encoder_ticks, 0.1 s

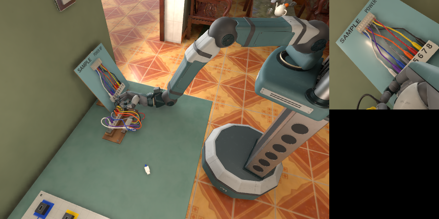R joints -43 78 79 -65 94, 587 534 69, 18 98 2, 98 -18 -8, 0, tips 18 35 106, 19 53 109, 7 45 62. Torso joints 629. Base. Camera 117 841 704, 36 -51 -78, -81 -59 1
1560,2930,2944,1311,3121,0,18,35,106,19,53,109,7,45,62,629,0,0,2048

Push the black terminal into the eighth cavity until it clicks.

1560,2931,2948,1306,3106,0,18,41,104,20,48,105,7,45,62,629,0,0,2048
